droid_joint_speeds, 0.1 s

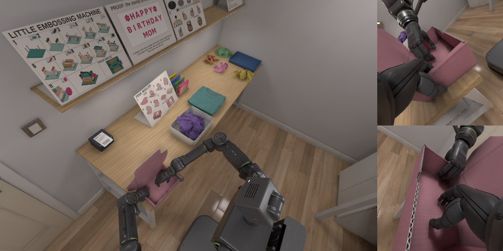R joints 80 33 -102 98 68 -37 16, 517 -18 24, 1 0 -100, 54 84 1, 46, tips 12 11 105, 17 70 106, 3 68 106, -10 69 102, -23 71 92. L joints 70 36 -84 73 113 -62 -70, 547 120 22, 0 -2 -100, 8 100 -2, 6, tips 13 -30 104, 18 -48 105, 3 -49 105, -10 -48 103, -23 -48 92. Torso joints 724. Base. Camera 246 322 1169, 28 -57 -77, -82 -56 12

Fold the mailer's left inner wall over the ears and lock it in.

[0.08, 0.17, 0.03, 0.50, -0.62, -0.03, 0.04, 0.43, -0.003, -0.014, 0.002, 0.002, -0.013, 0.001, 0.000, 0.006, -0.011, 0.000, 0.000, 0.000, 0.000, 0.000, 0.000, -0.01, 0.01, 0.00, 0.02, -0.01, 0.01, 0.01, 1.00, 0.000, 0.000, 0.000, 0.000, 0.000, 0.000, 0.000, 0.000, 0.000, 0.000, 0.000, 0.000, 0.000, 0.000, 0.000, 0.002, 0.000, 0.000, 0.00]
